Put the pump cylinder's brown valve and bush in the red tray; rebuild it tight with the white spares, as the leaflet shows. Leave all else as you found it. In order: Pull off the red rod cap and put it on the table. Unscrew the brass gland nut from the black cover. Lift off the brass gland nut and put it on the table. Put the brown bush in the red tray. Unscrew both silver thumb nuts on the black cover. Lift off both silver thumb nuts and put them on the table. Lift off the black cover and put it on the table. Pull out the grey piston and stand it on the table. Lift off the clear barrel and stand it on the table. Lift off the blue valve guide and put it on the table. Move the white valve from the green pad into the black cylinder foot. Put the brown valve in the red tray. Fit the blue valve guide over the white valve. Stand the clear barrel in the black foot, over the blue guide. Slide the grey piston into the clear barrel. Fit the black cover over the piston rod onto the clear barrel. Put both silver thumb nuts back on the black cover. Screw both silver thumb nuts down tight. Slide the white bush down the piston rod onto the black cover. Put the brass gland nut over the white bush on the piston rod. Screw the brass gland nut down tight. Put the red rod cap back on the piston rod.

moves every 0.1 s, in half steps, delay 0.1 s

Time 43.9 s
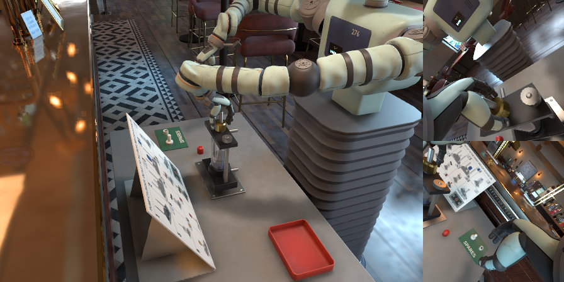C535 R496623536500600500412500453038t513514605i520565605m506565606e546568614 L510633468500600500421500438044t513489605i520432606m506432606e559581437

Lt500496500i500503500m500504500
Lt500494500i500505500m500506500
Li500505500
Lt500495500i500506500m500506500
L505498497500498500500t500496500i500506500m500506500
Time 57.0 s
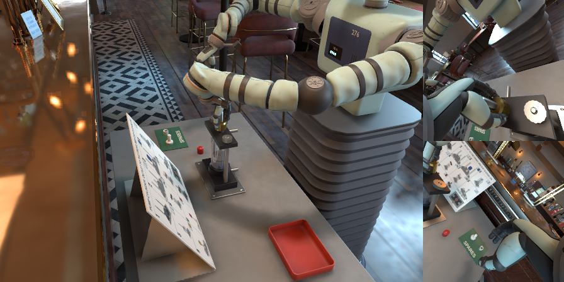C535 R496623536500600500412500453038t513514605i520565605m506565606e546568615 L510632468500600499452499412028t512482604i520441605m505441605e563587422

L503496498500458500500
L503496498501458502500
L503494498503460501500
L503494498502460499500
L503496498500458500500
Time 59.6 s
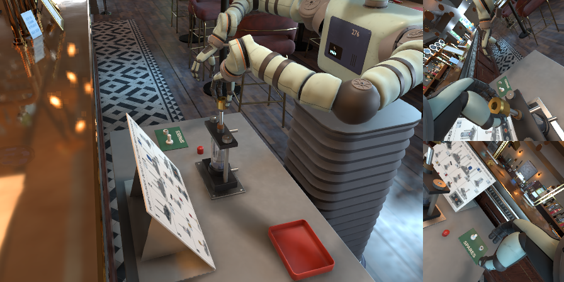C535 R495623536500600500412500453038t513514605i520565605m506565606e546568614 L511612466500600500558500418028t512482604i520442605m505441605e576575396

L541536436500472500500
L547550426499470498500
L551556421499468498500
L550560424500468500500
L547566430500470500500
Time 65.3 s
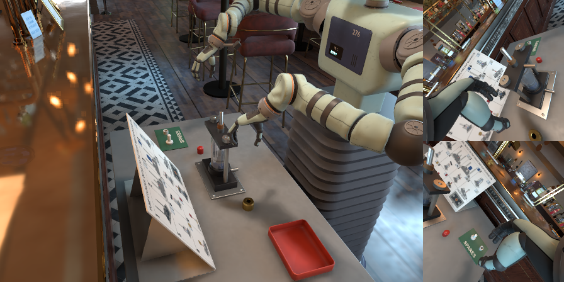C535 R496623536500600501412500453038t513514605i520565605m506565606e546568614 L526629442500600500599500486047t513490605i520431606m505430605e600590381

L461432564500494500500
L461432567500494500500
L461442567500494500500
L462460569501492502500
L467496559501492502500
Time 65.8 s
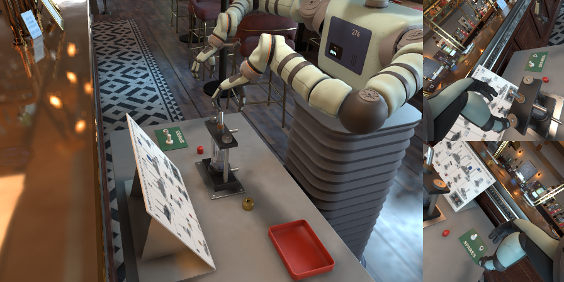C535 R496623536500600501412500453038t513514605i520565605m506565606e546568614 L514613460501600500600499492047t513490605i520431606m505430605e579580394

L478544538501494502500
L491572519501496502500
L500576504
L503566498501498502500
L503548498
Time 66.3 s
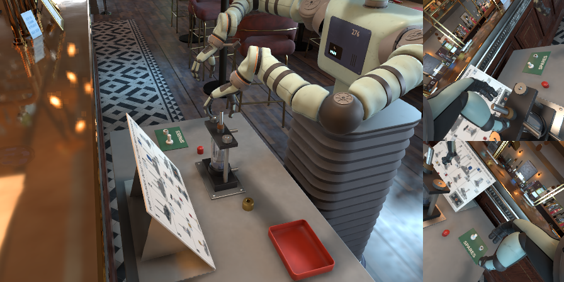C535 R496623536500600500412500453038t513514605i520565605m506565606e546568614 L510627468501600500600499496047t513490605i520431606m505430605e573587404

L503530498
L504514500
L503504498
L502500499
hold
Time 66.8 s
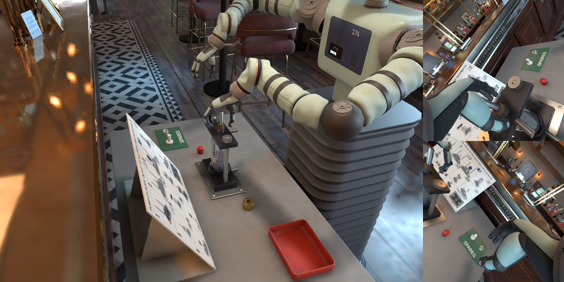C535 R496623536500600500412500453038t513514605i520565605m506565606e546568614 L510633468500600500600500497047t513490605i520431606m505430605e574592404

hold
L503496498
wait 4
L503498498
L505498497
hold
hold
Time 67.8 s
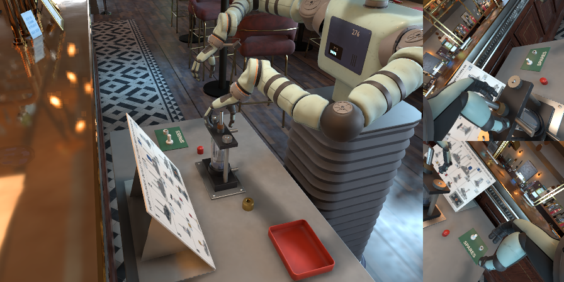C535 R496623536500600500412500453038t513514605i520565605m506565606e546568614 L510633468500600500600500497047t513490605i520431606m505430605e575592404

hold
Lt500495500i500505500m500505500
hold
Li500505500m500505500
Lt500496500i500506500m500505500
Lt500496500i500506500m500505500
Lt500496500i500506500m500505500
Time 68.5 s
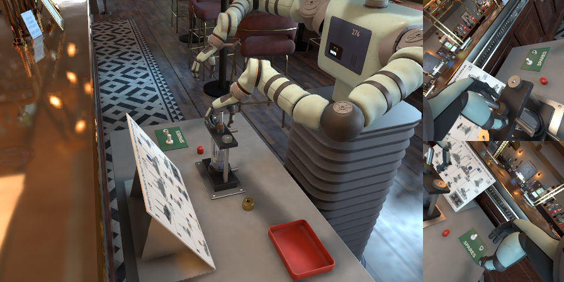C535 R496623536500600500412500453038t513514605i520565605m506565606e546568614 L510633468500600500600500497036t513485605i520437606m505436605e575592404

Lt500495500i500507500m500505500
Lt500495500i500507500m500505500
Lt500495500i500507500m500505500
Lt500495500i500507500m500505500
Lt500495500i499507500m500505500
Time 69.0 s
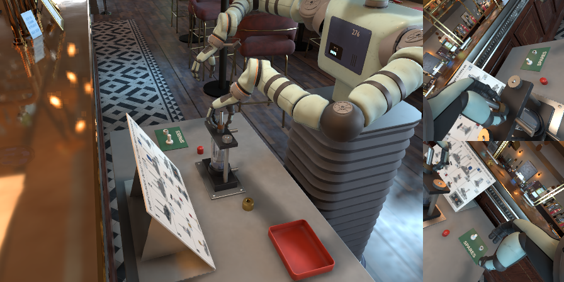C535 R496623536500600500412500453038t513514605i520565605m506565606e546568614 L510633468500600500600500497021t513479605i521447606m505444605e575592404

Lt500495500i499502499m500505500
Lt500499500m500505500
Lt500494498i499506498m500501499
Lt501490497i499509498m500502498
Lt501488497m500503498
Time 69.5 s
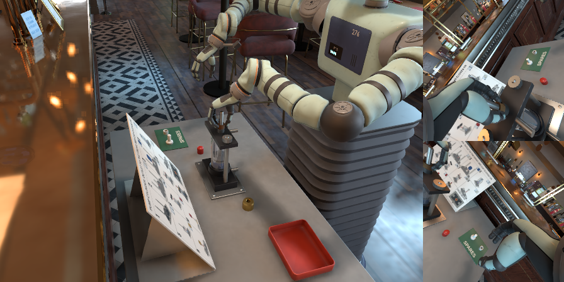C535 R496623536500600500412500453038t513514605i520565605m506565606e546568614 L510633468500600500600500497015t513477605i520450606m505449606e575592404

Lt501489497
hold
hold
Rt500499500i500501500m500501500 L502478499
R502496499498500501500 L502458499
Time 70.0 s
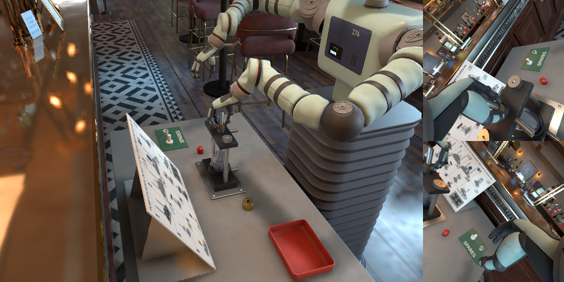C535 R496623536500600500412500453038t513514605i520565605m506565606e546568614 L510633468500600500600500497013t512476605i521451606m505448605e575592404

L503452498
R504496495 L503450498
R509498472500502500500 L503450498
R513498444500506500500 L503450498
R515498419500510500500 L504448495t503490497m500504498
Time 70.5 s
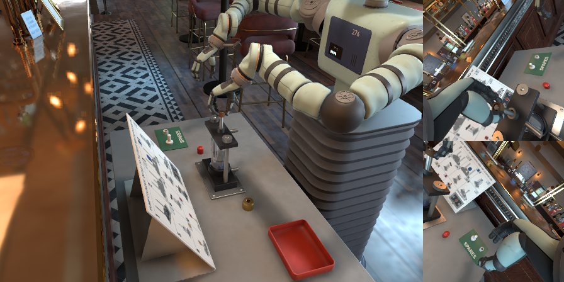C535 R496623533500600499411500454040t513513605i520566605m506566606e545570613 L510621468500600500600500497013t512476605i521451606m505448605e573585403

R518498401500510500500 L507450489500498500500
R520498393501510502500 L519472473500496500500
R522498392501510502500e442522397 L531500454500494500500
R522498392500512500500 L541526439500492500500
R523498396500512500500 L546540431499492498500
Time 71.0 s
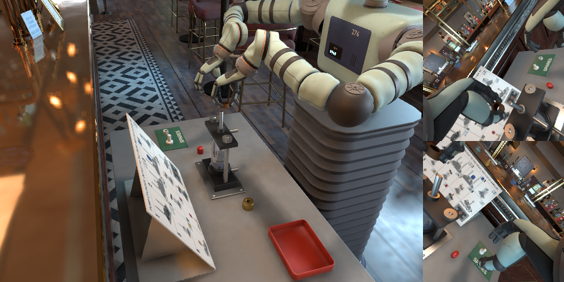C535 R500624508500600500407500462040t513513605i520566605m506566606e529578591 L513613462500600500600500500013t513476604i521451606m505449605e575580398

R520502407500510500500 L548548428499492498500
R517510423498508501500 L550552427500492500500t502487497i498509497m500504499
R512528446498506501500 L550552427500492500500
R508546470500506500500 L550552427499490498500
R505546488 L548552428499490498500m500505498
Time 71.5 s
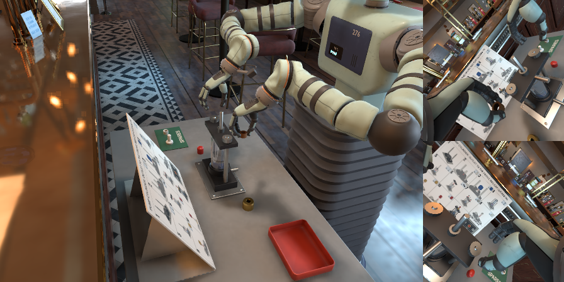C535 R505627484500600500404500471040t513513605i520566605m506566606e522582566 L526627442500600501600500508013t513476605i521451606m505448605e594586383

R502536499 L548552428499492498500t503487496
R502520503 L548552428500492500500t503486496i497510497
R502508503 L548552428500490500500
R501502502 L550552427497490499500
L549552425497492499500
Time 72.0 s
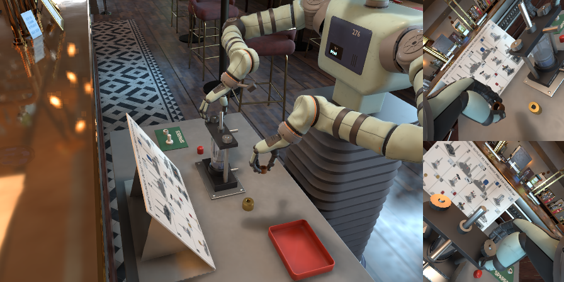C535 R505636482500600500404500473040t513513605i520566605m506566606e524588564 L539643421500600501599500516013t513475605i521451607m506448605e617589374

L547552426500492500500
L548552428500490500500e557482490
L549550429500492500500
L550552427500492500500
R502496503 L548550428498490501500
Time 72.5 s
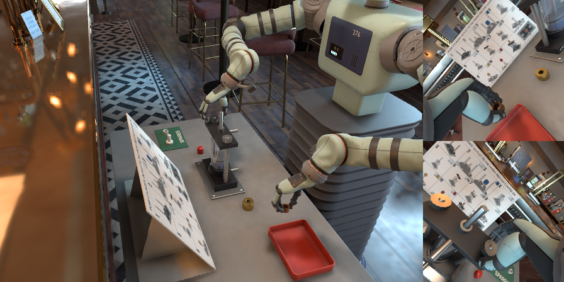C535 R505637482500600500404500472040t513513605i520566605m506566606e524588564 L553658400500600501597499524013t513475605i521451607m506448605e635585371

L544546432498492501500
L536538446500494500500
L527526463499494498500
L515510482
L505500497
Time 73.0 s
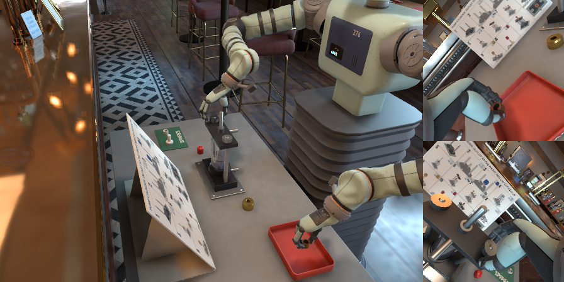C535 R505636482500600500404500472040t513513605i520566605m506566606e524588564 L563670384500600500595499531013t513475605i521451607m506448605e644584371

hold
hold
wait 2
L499496503
L499496505
hold
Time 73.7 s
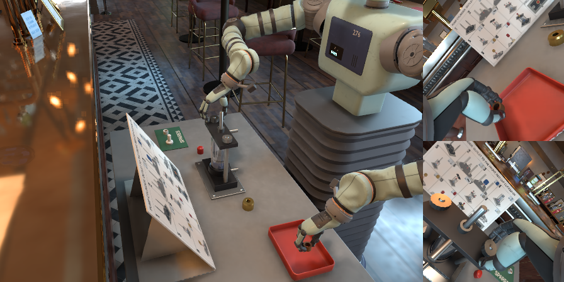C535 R505636482500600500404500472040t513513605i520566605m506566606e524588564 L564670383501600500595499531013t513475605i521451607m506448605e644584371

hold
hold
L499520503501500502500
L499544503
L499550503
L502548503
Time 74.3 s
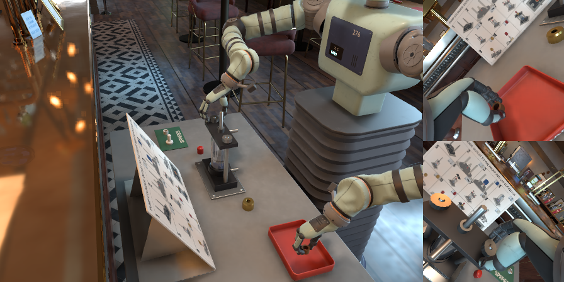C535 R505636482500600500404500472040t513513605i520566605m506566606e524588564 L563676383500600501595500531013t513475605i521451607m506448605e643588372

L502534503
L502518503
L501506502
L501500502
hold
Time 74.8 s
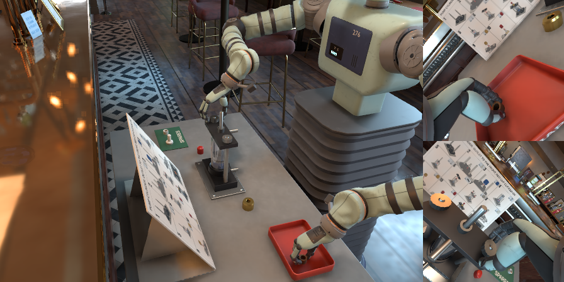C535 R505636482500600500404500472040t513513605i520566605m506566606e524588564 L563684383500600501595500531013t513476605i521451607m506449605e642596374

hold
Lt502490497i498508497m499504498
Lt501496499i499503499m500501499
Lt500501500i500499500m500499500
Lt500501500i500498500m501498500
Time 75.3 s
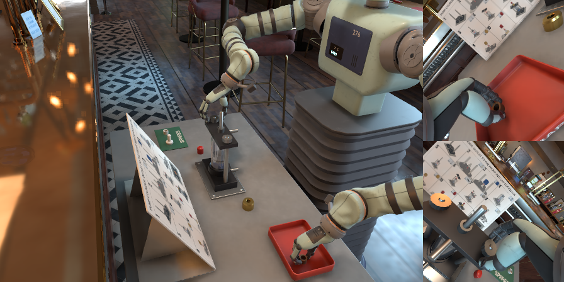C535 R505636482500600500404500472040t513513605i520566605m506566606e524588564 L563684383500600501595500531014t513476605i521451606m505449605e642596374

Lt500501500i500498500m500498500
Lt500502500i500497500m500497500
Lt500505500i500493500m500494501
Lt500510499i501483498m500489500
Lt500510499i499479497m500489500
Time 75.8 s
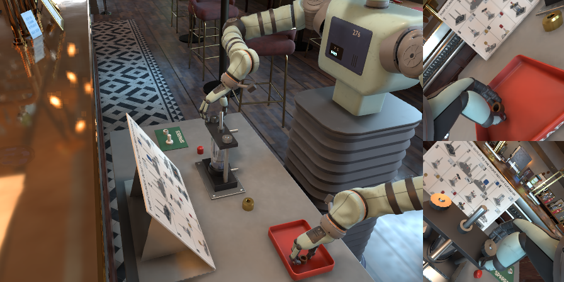C535 R505636482500600500404500472040t513513605i520566605m506566606e524588564 L563684383500600501595500531021t513480605i521448606m506444605e642596374

Lt500506500i498486498
Lt500502500i498497500
Li500503501
Lt500499500
hold
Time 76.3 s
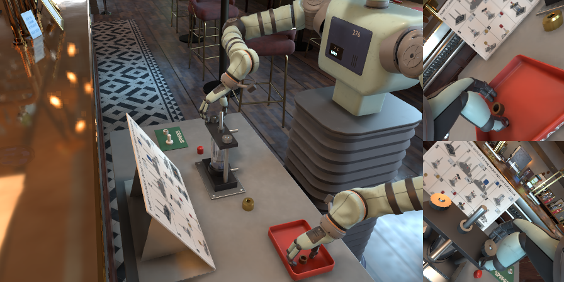C535 R505636482500600500404500472040t513513605i520566605m506566606e524588564 L563684383500600501595500531043t513488604i520432605m506434605e642596374

hold
hold
L501492502
L501472502
L499450505
L491432517
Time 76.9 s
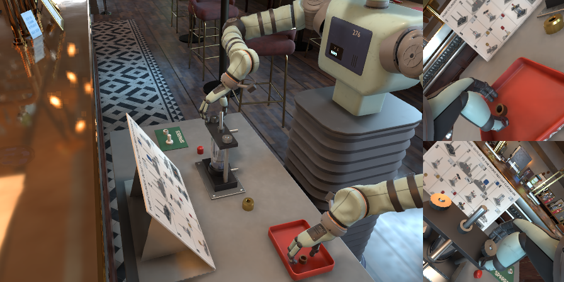C535 R505636482500600500404500472040t513513605i520566605m506566606e524588564 L563681383500600501595500531041t513487604i520433605m506434605e643594374

L482420529e487452487
L470420548
L460426563500504500500
L454430571500518500500
L450432573500534500500
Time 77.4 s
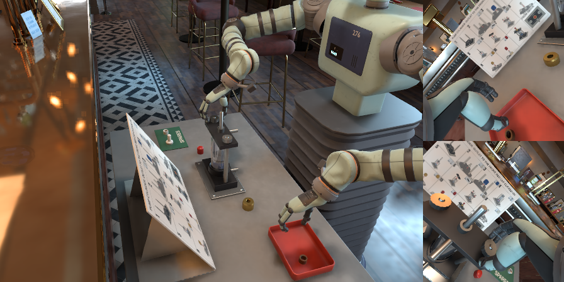C535 R505636482500600500404500473040t513513605i520566605m506566606e523588564 L555661395500600500596500529041t513487604i520433605m506434605e639585371

L451438575500558500500
L453446574500578500500
L455454570502586499500
L455460566502590499500
L456460563500590500500
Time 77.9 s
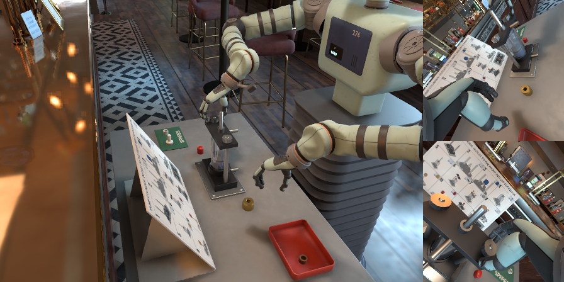C535 R505636482500600500404500473040t513513605i520566605m506566606e523588564 L542647414501600499594499465041t513487604i520433605m506434605e625578371

L456460563501590502500
L457460565503592501500
L457460565503592501500
L458460567502590499500
L458460567502590499500
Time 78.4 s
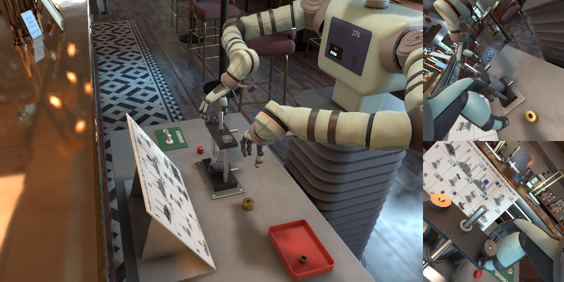C535 R505636482500600500404500473040t513513605i520566605m506566606e523588564 L530637431500600500533500406041t513487604i520433605m506434605e602579377

L460460566500590500500
L461462564500588500500
L464466561498586501500
L465476555498582501500
L474502543498574501500
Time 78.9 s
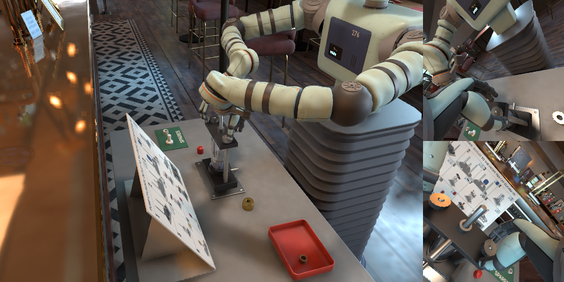C535 R505636483500600500404500472040t513513605i520566605m506566606e523588564 L518627448500600501451501413041t513487604i520433605m506434605e573579400

L484530528498564501500
L494540513498540501500
L501538502
L505524497
L505510497
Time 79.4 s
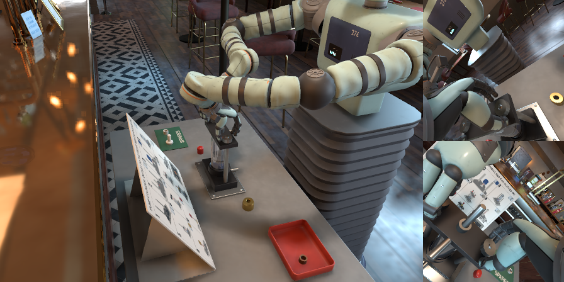C535 R505636483500600500404500472040t513513605i520566605m506566606e523588564 L514635454501600501421501439041t513487604i520433605m506434605e562581421

L503502498
L503498498498500501500
L503498501
hold
hold
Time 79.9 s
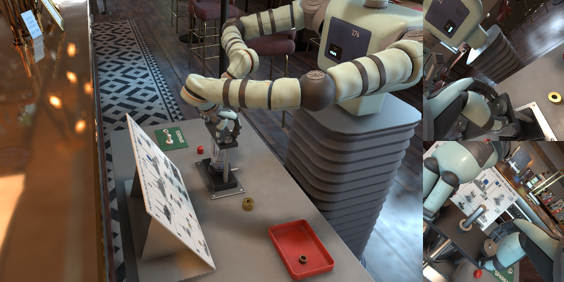C535 R505636483500600500404500473040t513513605i520566605m506566606e523588564 L514636453500600500421500439041t513487604i520433605m506434605e562582421

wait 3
L506496499
L507496496
L505498497
hold
hold
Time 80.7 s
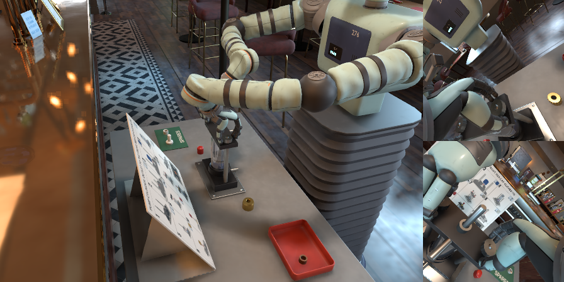C535 R505636483500600500404500472040t513513605i520566605m506566606e523588564 L515636453500600500421500438041t513487604i520433605m506434605e563582420

Rt500503500i500498500m500497500 Lt500498500i500502500m500502500
Rt500506500i500495500m500494500 Lt500495500i500505500m500505500
R503498501498498501500 L503496501500498500500
Rt500506499i500495500m500494499 L502496499t500496500i500505500m500505500
Rt500505499i500495500m500494499 Lt500496500i500504500m500505500
Rt500505500i500495500m500495500 Lt500496500i500504500m500505500
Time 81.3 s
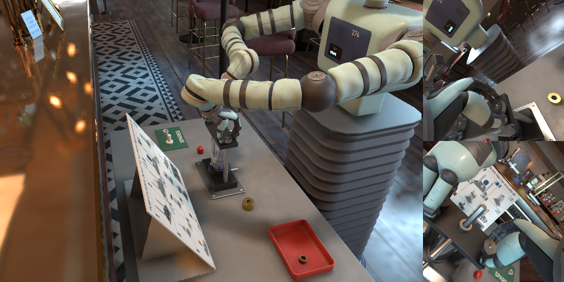C535 R505637483500600499404500472029t513519605i520561605m506560605e524588565 L515636453500600500422500438032t513483604i520438605m506438605e563582420

R502496499501498502500t500499500i500495500m499500500 L504498500500498500500t500496500i500504500m500505500
Rt500505499i499498499m500498499 Lt500496500i500504500m499500500
R503496501500496500500t501516495i499494498m500493497 L503496501500496500500t500501500i500504500m500499500
R503496501500488500500t503525491i498490496m500488495 L503496501500488500500t500496499i499501500m500503499e503512498
R503496501500454500500t503526490i498488496m499488495 L504498500500454500500t501486496i499506498m500508497
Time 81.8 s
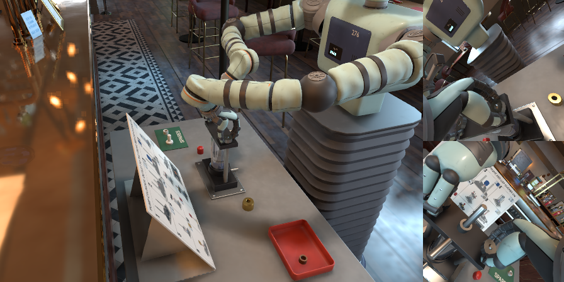C535 R505636483500600500405500470024t513521604i520558605m505557605e524588565 L514636453500600500423500436026t512480605i521443605m505441605e563582420

R503496501502416499500i498487496m499487495 L504498500500416500500t502484496i498507498m500509497e541532427
R503496498500398500500t502524491 L504498500500400500500t503482495i499508498
R504496500499396498500 L503496498501398502500t504479494i499509497m499509497
R504496500499396498500t501524491 L503496498501398502500t504477493i499510497m499510497
R504496500497396499500 L503496498503396501500t504475491i498512496m499511496
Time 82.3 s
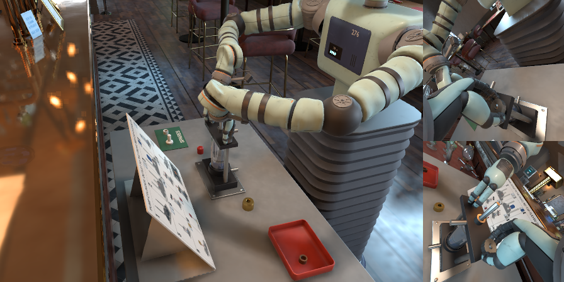C535 R505637483500600501450501414022t513523604i519558605m505556605e525585576 L514636453500600499485499401023t512479604i520444605m505443605e574589402

R503496501498396501500 L503496498503396501500t503475491i498513496m500512496
R503496501500396500500 L504498500501398502500
R503496501500396500500 L504498500501398502500i497514496m500512495
R504496500499394498500 L504496500501398502500
R505496501500394500500 L504498500500398500500
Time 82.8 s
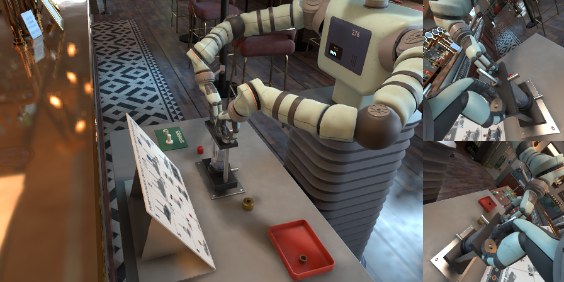C535 R505637483500600500545500411022t512523604i519558605m505557605e523586567 L514636453501600499574499432022t513477604i521443605m505443605e586586389

R505496501500396500500 L504498500500396500500
R505496501501396502500 L504496500501396502500
R505496501501404502500 L503496501498396501500
R505496501502442503500 L503496501497396499500
R504496502504480502500 L503496501497404502500
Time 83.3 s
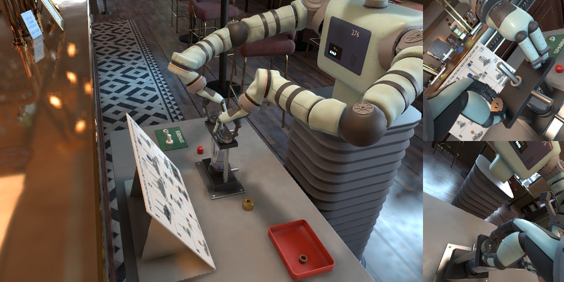C535 R505636482501600499599498488022t512522604i519557605m505556605e524584540 L515636453501600501597499524022t513478604i520443605m505444605e580588396

L502496503497442502500
R505496504501500502500 L503496501498480501500
R504496502
hold
hold
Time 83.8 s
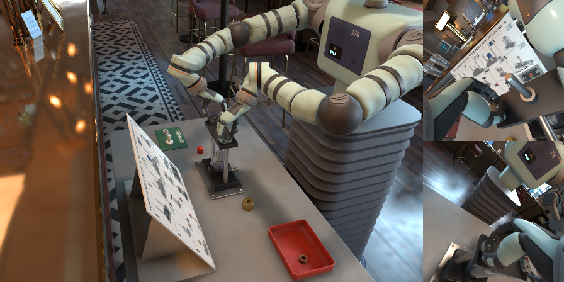C535 R505636482501600499600499497022t512522604i519557605m505556605e525584537 L515636453499600501576500564022t513478604i520443605m505444605e573587404

Rt502519494i499491498m500491497 Lt501481494i499511497m500508497
R504496502501502502500t501507498i500497499m500497499 L503496501500502500500t500493498i500504499m500503499
R504496502501504502500t500499500i500501500m500501500 L503496501500504500500t500501500i500499500m500499500
R505496504501512502500t500499500i500501500m500501500 L503496501500512500500t500501500m500499500
R504496502500548500500t500499500i500502500m500502500 L503498501500546500500t500501500i499498500m500498500
R502496503500584500500t500499500i500503500m500502500 L503498501500584500500t500502500i500498500m500498500
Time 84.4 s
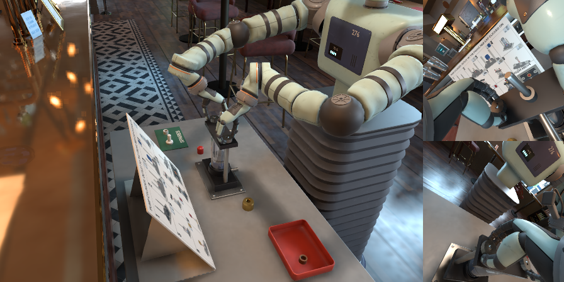C535 R505636482500600500599500488026t511519604i519558605m505557605e525584538 L515636453500600500582500557026t514480604i520441605m505442605e573588403

R502498503500600500500t501495500i500506500m500506500e490514601 L503496501500600500500t500506500i500494500m500494500
R502498503500604500500t501494500m500506500 L504496502500604500500t499507500m500494500
R502496503497604499500t501496500 L503496501501604502500t499504500
R501496502497604499500 L502496499503604501500i500499500
R501498502497604499500 L502496499503604501500
